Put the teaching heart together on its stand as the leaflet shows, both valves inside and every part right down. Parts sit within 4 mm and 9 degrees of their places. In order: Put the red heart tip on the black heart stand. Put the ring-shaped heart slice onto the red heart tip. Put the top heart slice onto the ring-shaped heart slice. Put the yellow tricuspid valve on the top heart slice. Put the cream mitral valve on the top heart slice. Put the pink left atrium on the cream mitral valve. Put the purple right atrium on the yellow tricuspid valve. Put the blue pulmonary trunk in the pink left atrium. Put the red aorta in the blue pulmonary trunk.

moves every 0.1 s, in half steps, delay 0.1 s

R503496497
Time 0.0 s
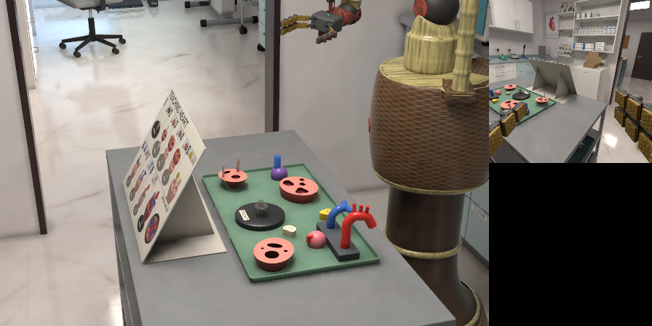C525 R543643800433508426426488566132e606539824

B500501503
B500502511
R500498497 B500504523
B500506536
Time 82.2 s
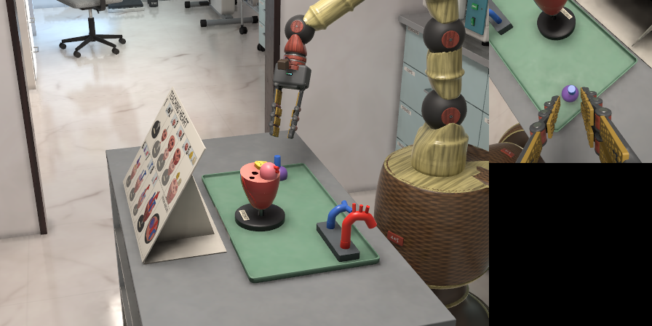C525 R527682698482588456408501539034e630572735

R491528476500508500500
R488542469501508502500
R487542472501508502500
R491538479501506502500
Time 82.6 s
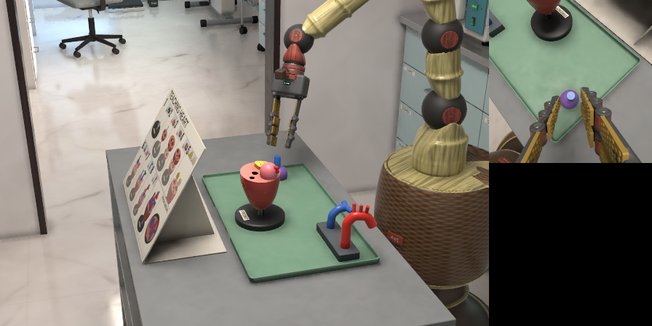C525 R525689693480588457410500543034e627572734

R497532487498506501500
R501526494
R502522499
R500514500501500502500
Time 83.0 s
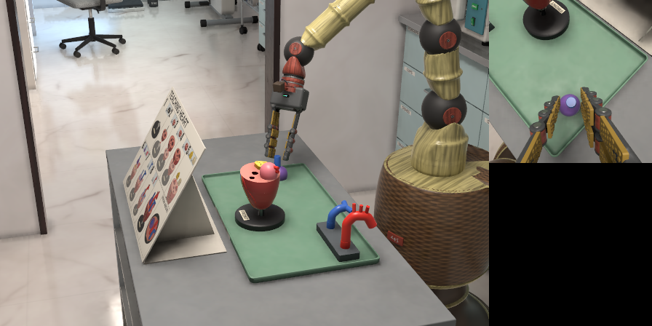C525 R523696691478588458411500546034e622573733

hold
hold
R504496502500500500475
hold
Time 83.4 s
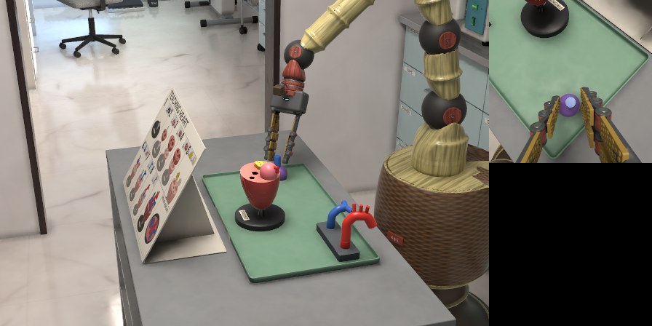C525 R523697691478588458411500546034e621574732

hold
hold
hold
hold
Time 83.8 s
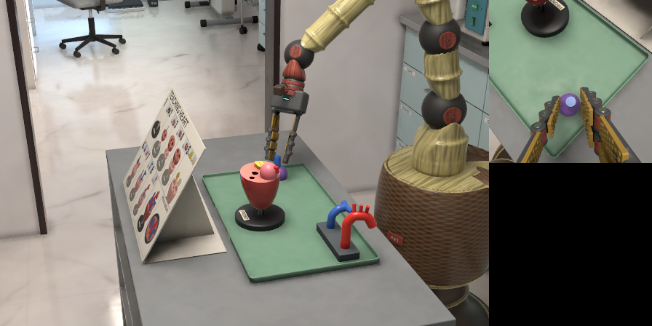C525 R523697691478588458411500546033e621574732

hold
hold
hold
hold
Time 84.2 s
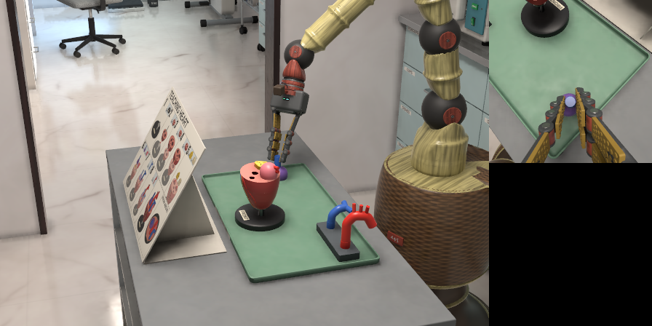C525 R523697691478588458411500546017e621574732

hold
hold
R500470497497502503500
R498442491493508503500
R494428474480520514500
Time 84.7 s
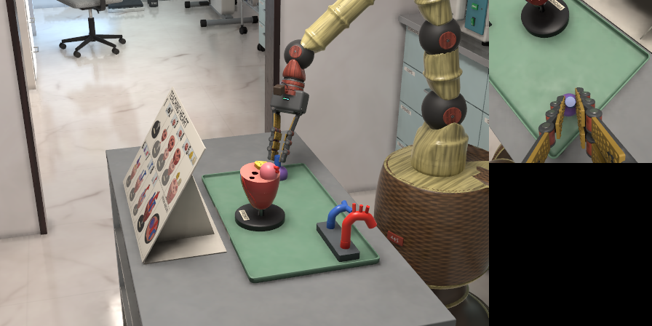C525 R523696691478588458411500547016e622573732

R492438455468532521500
R490450446465540526500
R487456449469544525500
R487464456478540520500
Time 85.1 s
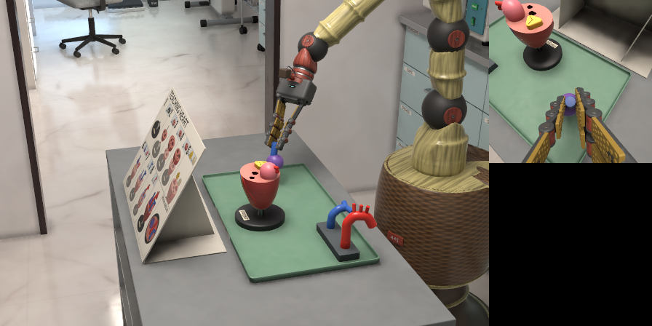C525 R521684683459576449422500563016e633571734

R491468464485536517500
R492470465492534512500
R492470465494534508500
R493470462497534505500
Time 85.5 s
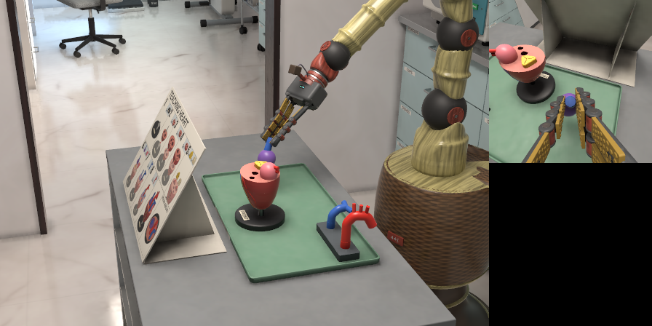C525 R519677675437564455441500581016e641572734

R493470462498534501500
R495470463500534500500e501524494
R493468462500536497500e479504481
R487468459501538494500e466496471
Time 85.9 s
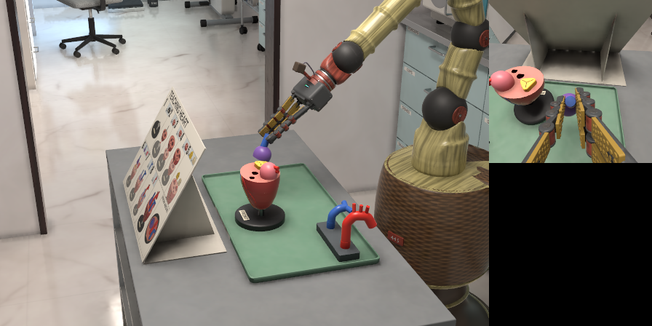C525 R518672667428562470462501593016e644577735

R487466456501540489500
R488460450502544483500
R489454445500550474500
R489454439498554468500
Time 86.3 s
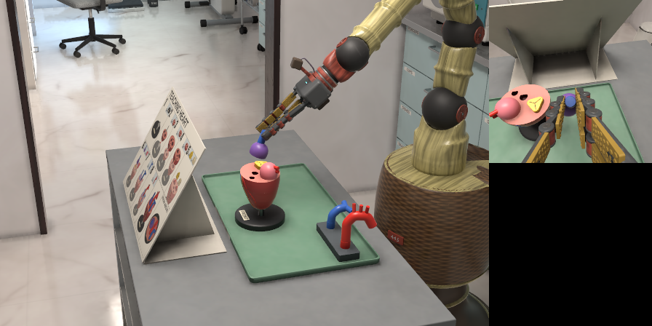C525 R515665658427568492490501599016e636576727

R489456439495554465500
R489460442492552468500
R488468448490548472500
R492494465493534482500
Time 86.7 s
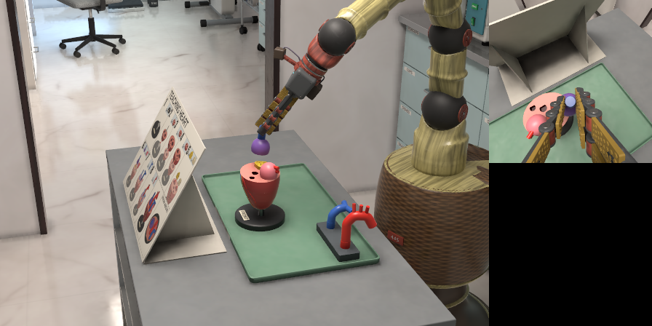C525 R514657645446583514527502596016e621579710

R495520484495518491500
R497526500
R499516506
R499506506
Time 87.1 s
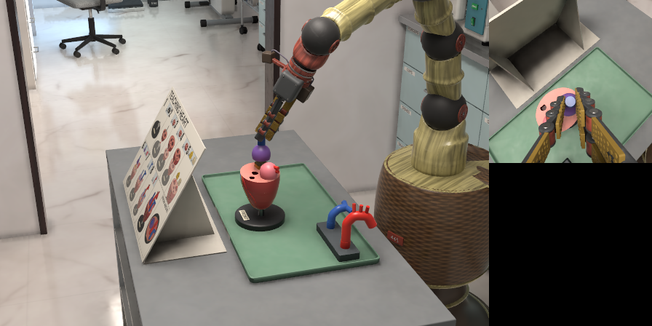C525 R513659639457588519543501590016e614583702

R500504503
hold
hold
hold
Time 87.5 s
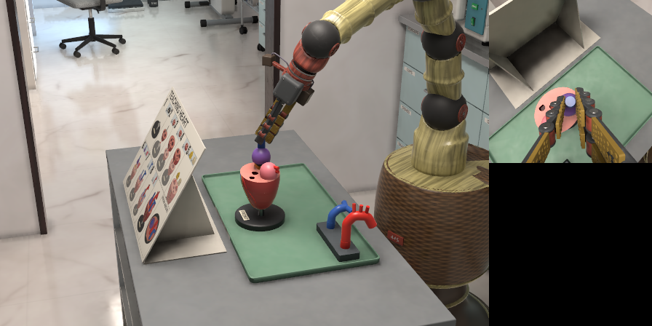C525 R513661640457588519543502590016e614583702

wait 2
R499498506
hold
R499496506
hold
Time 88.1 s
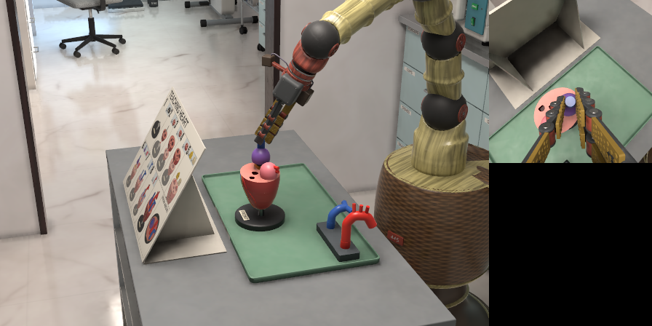C525 R513661640457588519543502590016e614583702

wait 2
R500498503
R500502503
R503506503499500498500
R503508503
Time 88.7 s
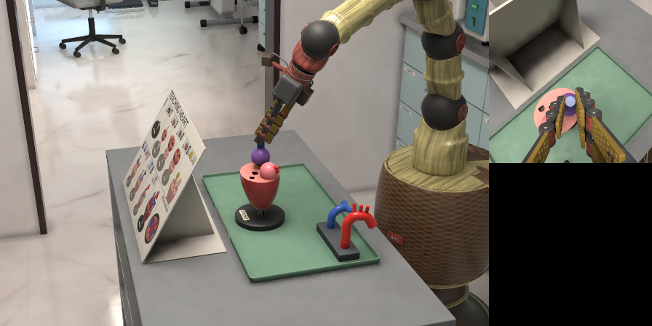C525 R512661640457588519543502590016e614583702

R501506504
R501504504
R500502503
R501506502
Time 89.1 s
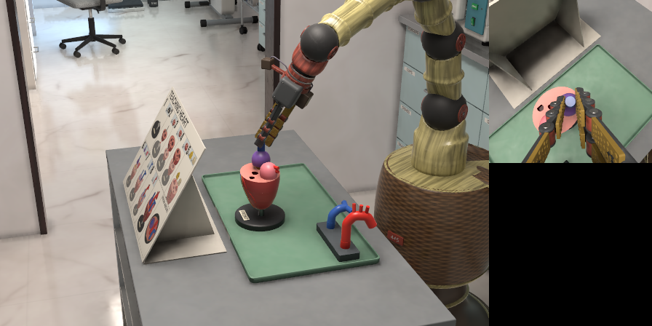C525 R513663640457589518543502590016e614583702

R501510502
R501514502
R500492503
hold
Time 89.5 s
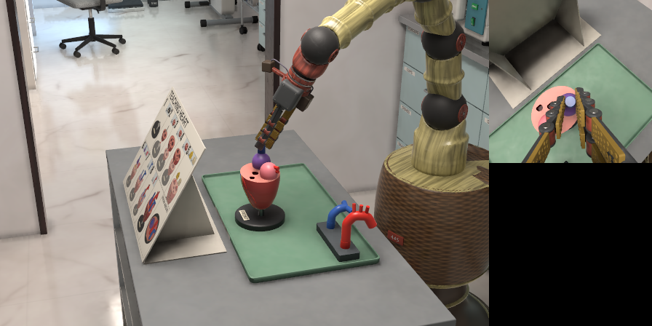C525 R513665640457588519543502590016e613583701

hold
R501498504
R500498503
hold
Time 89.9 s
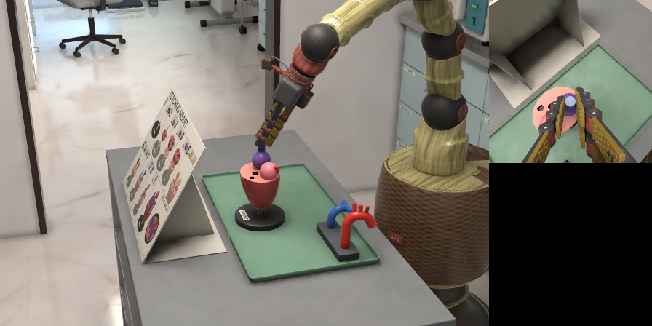C525 R513663640457589518543502590016e614583702

hold
hold
R501500504
R501504504
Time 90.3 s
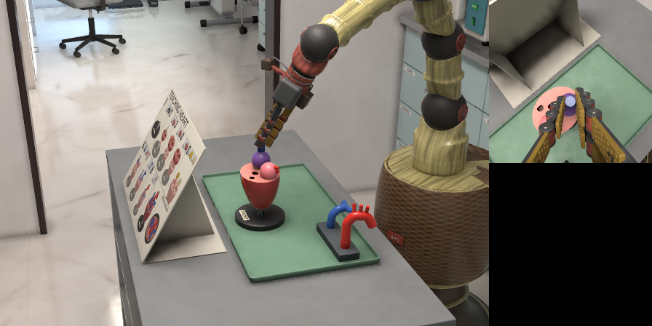C525 R513663640457589518543502590016e613583702

R500506503
R501506502
R501508502
R503506503
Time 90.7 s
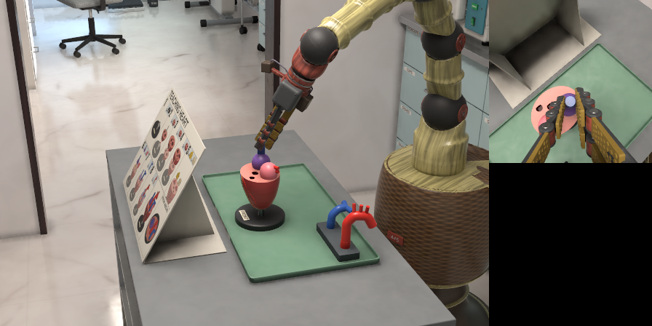C525 R513665640457589518543502590016e613583701

hold
R500496503
hold
hold
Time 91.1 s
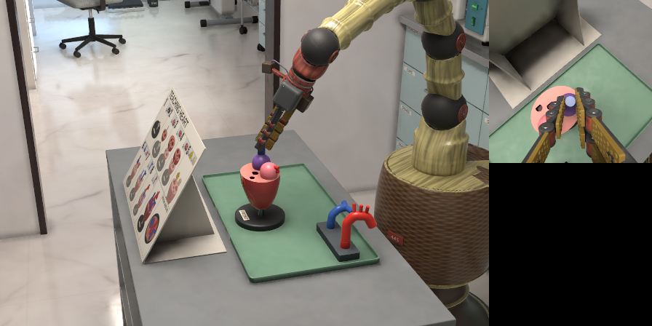C525 R513665640457588518543502590016e613583701

hold
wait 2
R500498503500500500510
R500498503499500498509
hold
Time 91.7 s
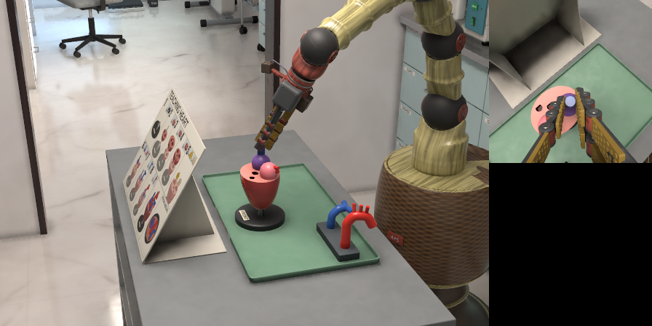C525 R513665640457589518543502590016e613583701

hold
hold
R503496503
hold
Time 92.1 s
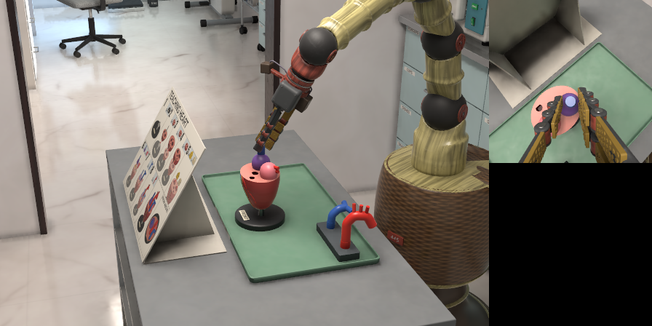C525 R512665640458589518543502590025e613583701

hold
hold
R518480493
R539466484500498500509
R563474467497486493500
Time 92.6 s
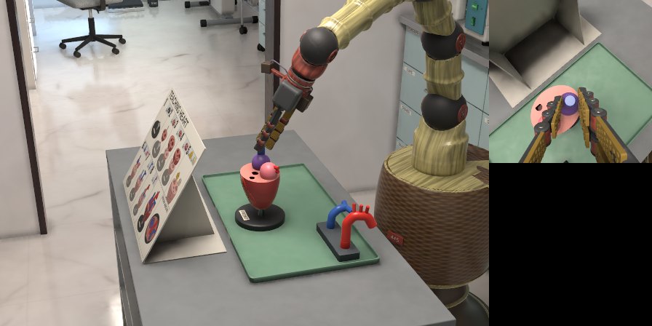C525 R513665640458589518543502590025e614583702

R578504457493472482500
R580532450493460472500
R582550449493454467500
R584556447494450464500
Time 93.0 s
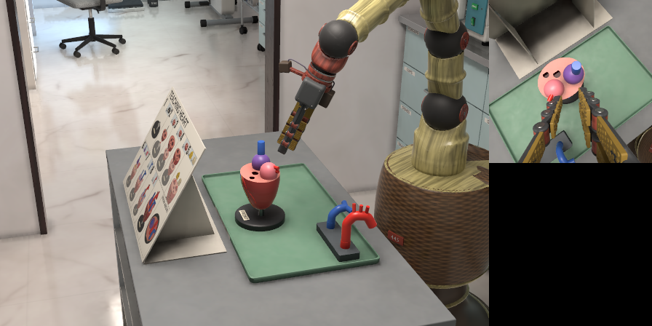C525 R528664631465593509527501596030e619581703

R584554447497450464500
R582552449499452464500
R577548453502456467500
R561540464501466473500
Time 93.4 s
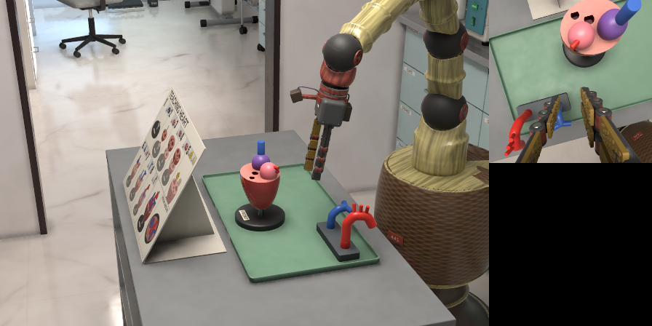C525 R545675620486599499494500600034e618582700

R544526475500476482500
R524512488500486490500
R513504497
hold
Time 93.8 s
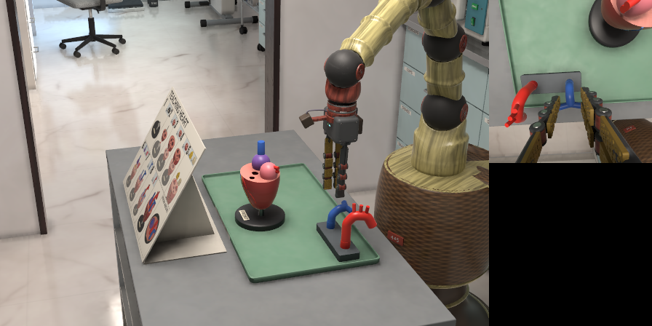C525 R554682614499600500475500597034e616585695

hold
hold
R496522501500500497500
R492548499
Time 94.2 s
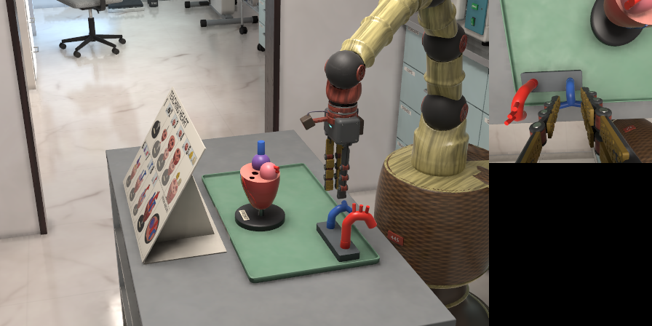C525 R555682614500600499475501597034e616585695

R490562500500500497500
R492552499
R497540503
R500532503
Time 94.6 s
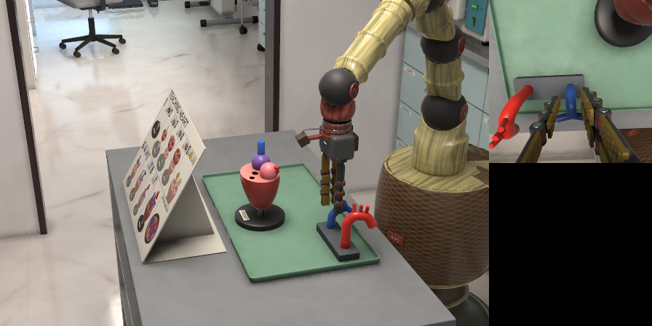C525 R553693613502600500475500597034e612588692

R501518504
hold
hold
R501494502500500500475
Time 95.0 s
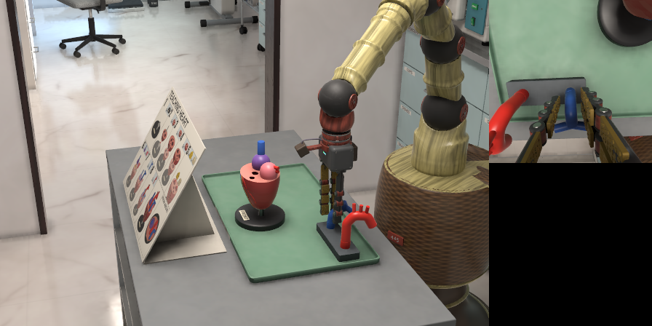C525 R553698613501600500475501597034e611590690

hold
hold
hold
hold
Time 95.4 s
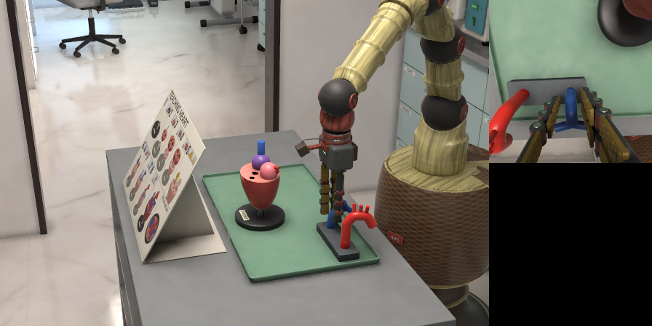C525 R553698613501600500475500597034e611590690

hold
hold
hold
hold
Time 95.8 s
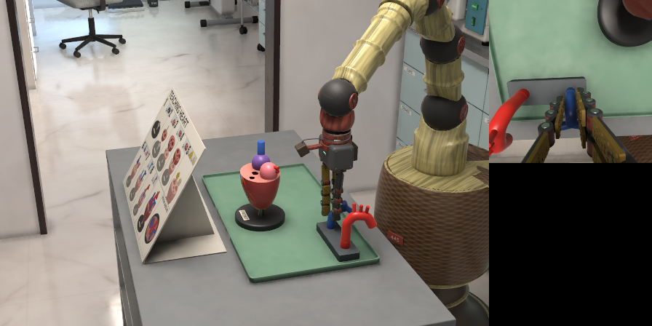C525 R553698613501600500475501597018e611590690

hold
hold
hold
R500480503
R500462503
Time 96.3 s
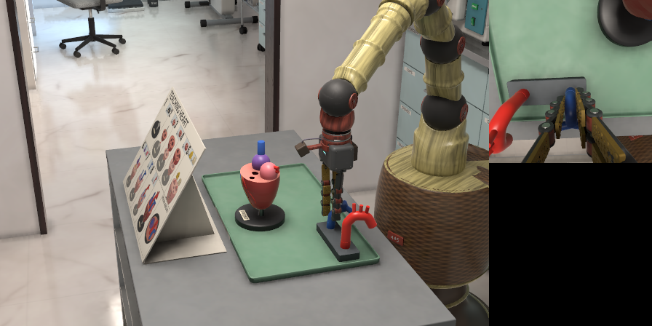C525 R553698613501600500475501597017e611590690

R498440504
R495428504
R487410506
R478398508
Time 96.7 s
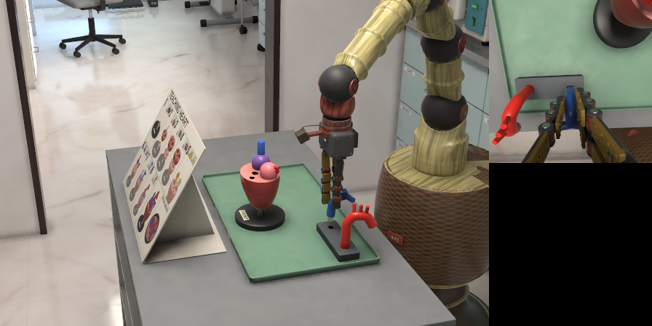C525 R552688614501600499475501597017e613587693

R469392510500502497500
R460396512
R445404514
R431416520
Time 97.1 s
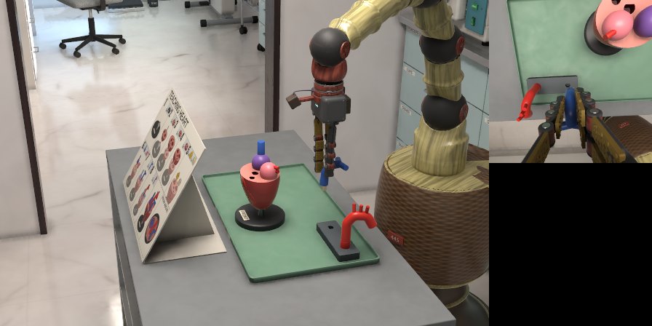C525 R547668615502600499476501597017e612586695

R412440525499500498500
R400464530500500497500
R393490530500500497500
R393506530499500498500
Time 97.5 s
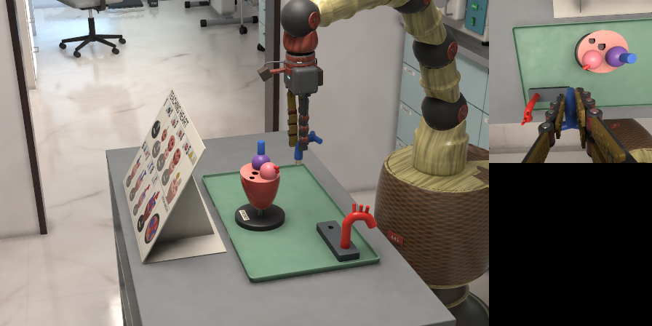C525 R530655619504600499476502597017e602590693

R399518528499500498500
R411528526
R441536520
R470538511
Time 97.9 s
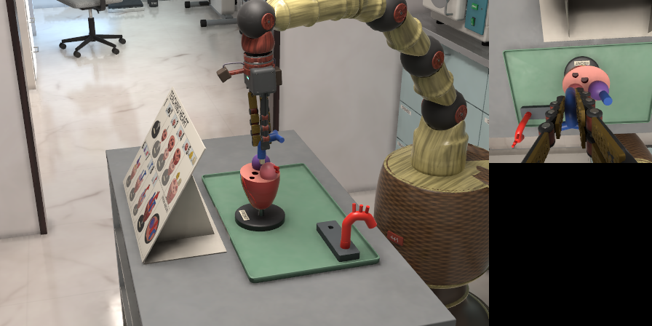C525 R510658624506600499476502597017e588600689

R494526505
R501516504
R500508503
R500506503
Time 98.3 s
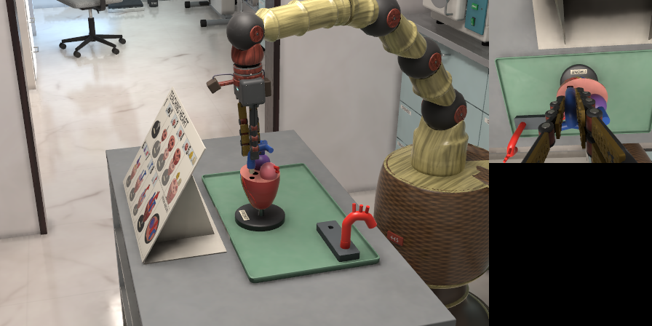C525 R506664625505600499476502597017e586601689

hold
hold
hold
R503496503499500498500
R503502503
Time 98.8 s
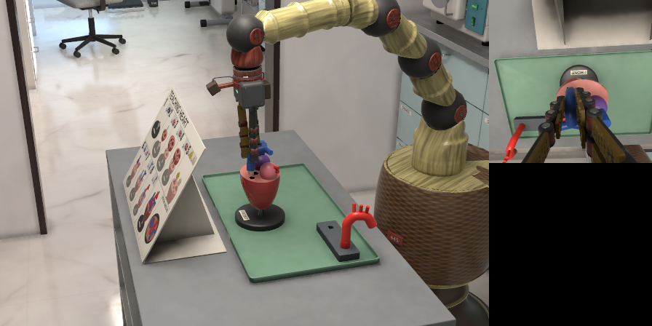C525 R506665625505600499476502597017e585601689

R503506503499500496500
R504508502
R503506503
R503504503
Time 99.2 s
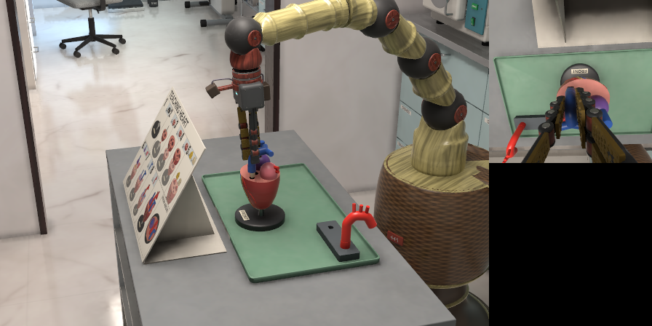C525 R506666625507600499476503597017e585602689

R501502504
R503504503
R503508503
R501512502
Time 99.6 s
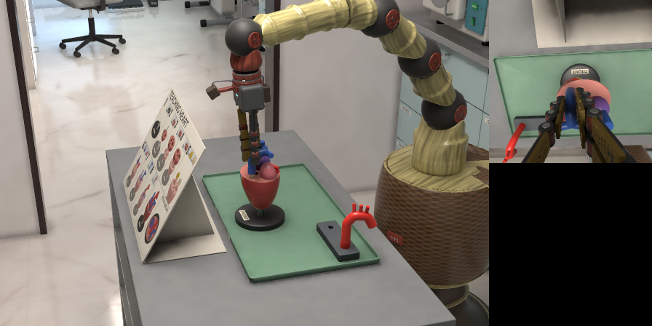C525 R506667625507600498476503597017e585602689

R500508503
R501506504
R501506504
R503504503
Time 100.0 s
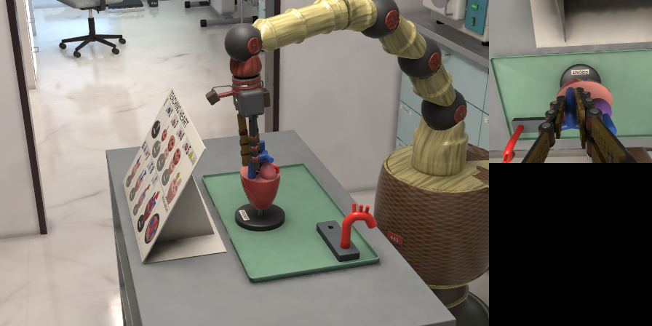C525 R506670625507600499476503597017e585602689

hold
R500498503500500500500
hold
hold
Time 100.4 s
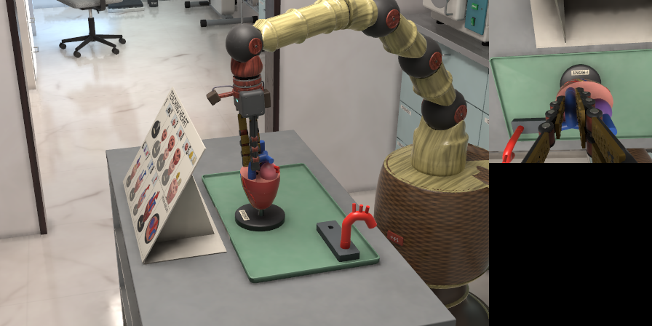C525 R506670625507600498476503597017e585602689

R503498503
hold
hold
R501498504499500498510
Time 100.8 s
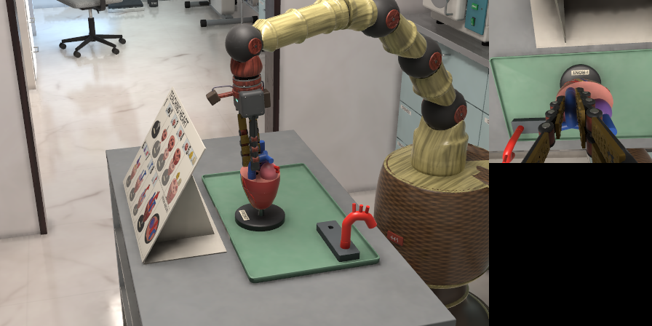C525 R506670625507600498476503597017e585602689

R501498504499500498509
hold
hold
hold
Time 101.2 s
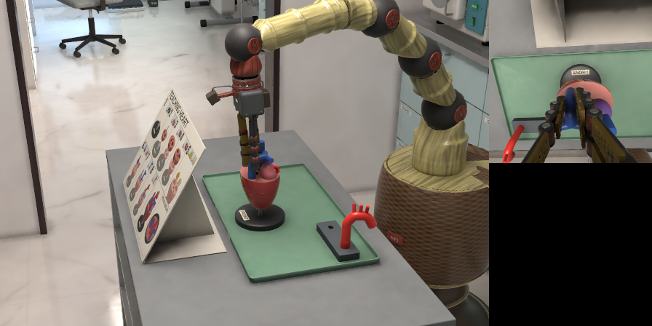C525 R506670625507600498476504597017e585602690

hold
hold
hold
R503468500
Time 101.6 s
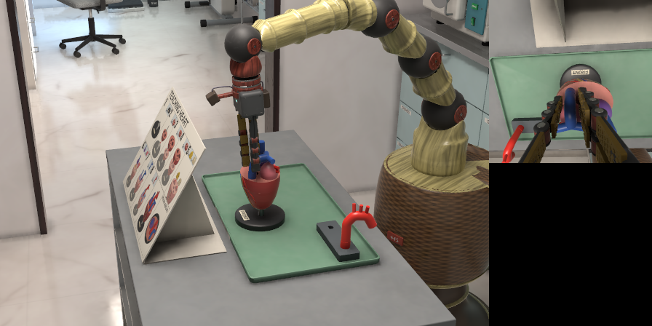C525 R506670625507600498476504597026e585602690

R510444497499502506510
R540436483497504518500
R576452469494508531500
R601464456492508540500
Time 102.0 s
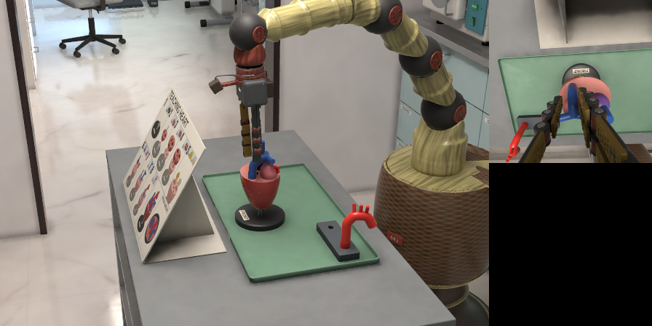C525 R508663623502600497477503597026e589598691

R604474454493510545500
R602486451494510543500
R599492450494510543500
R600494452494510543500
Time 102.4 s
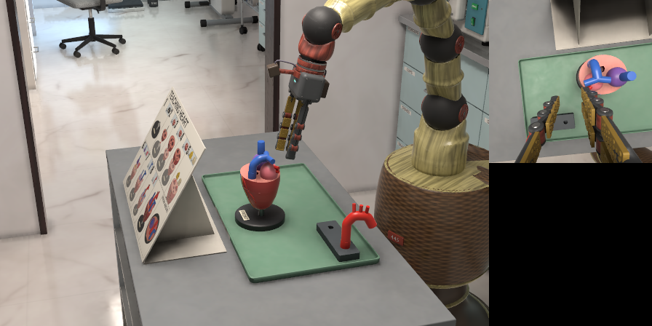C525 R529658614473596493483502599036e615583699

R603494455494510543500
R603498455494510543500
R601508454497510544500
R600520455498510542500e542510463
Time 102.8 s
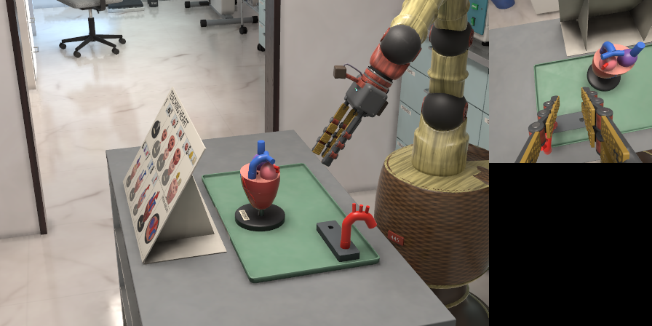C525 R549658605445583493490502599036e631579702

R594532457497510541500e538518448
R586542463498510538500e534526437
R577550468499508534500e532536428
R558546476500506526500e523536433
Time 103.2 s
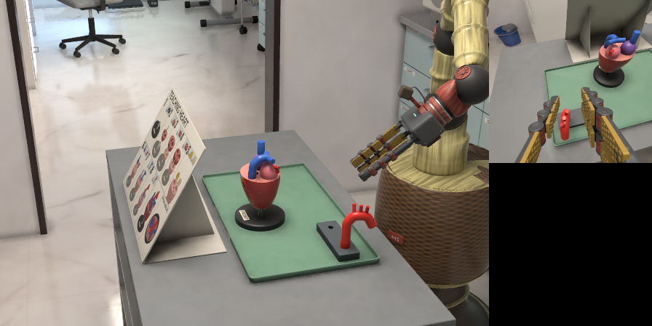C525 R566663597425566495495501600036e639582694

R538536487500504518500e517530448
R517518496e509518467
R508508501
hold
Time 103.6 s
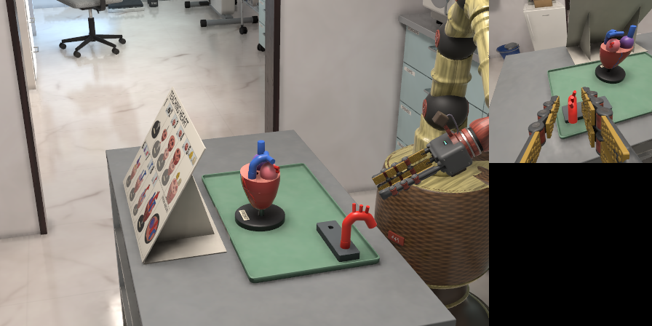C525 R578672592414552499499501600036e643587685

hold
hold
R485514504
R471530506502500499500
